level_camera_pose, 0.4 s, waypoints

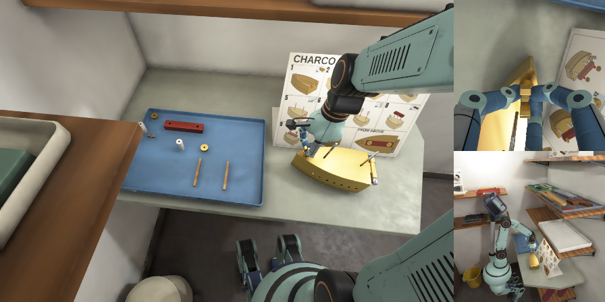R 245 491 307, 1 100 0, 45 0 89, 8, tips 0 -17 146, 11 2 142, 3 7 143. Base. Head -7 59. Camera 597, 0 86 52, 100 0 0
R561623327501600500545500589008t500500500i500500500m500500500 B500500500 E500500

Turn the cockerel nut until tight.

R560623327500600501547499588010t500497500i502502500m498502500
